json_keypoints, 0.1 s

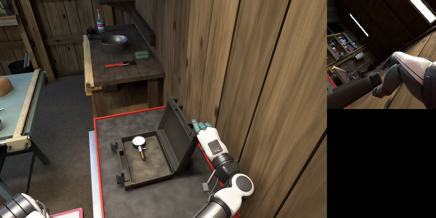R 341 -720 1183, 93 -10 -36, 37 28 88, 44, tips 15 5 124, 15 85 125, 6 43 74, -10 40 66. Camera -187 -434 1731, 76 -23 -61, -29 -96 0
{"arm": {"points": [229.4, -707.4, 1226.4, 328.7, -728.8, 1154.9, 352.7, -710.5, 1211.6], "thumb": [15.3, 5.0, 124.1], "index": [15.2, 85.1, 125.4], "middle": [6.2, 43.3, 74.1], "ring": [-10.0, 40.0, 66.0]}}

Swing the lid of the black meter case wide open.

{"arm": {"points": [225.6, -716.7, 1210.4, 328.8, -742.2, 1144.2, 350.6, -724.0, 1209.8], "thumb": [16.4, -1.1, 124.1], "index": [15.2, 90.2, 125.4], "middle": [6.1, 43.5, 73.8], "ring": [-10.0, 40.1, 65.7]}}
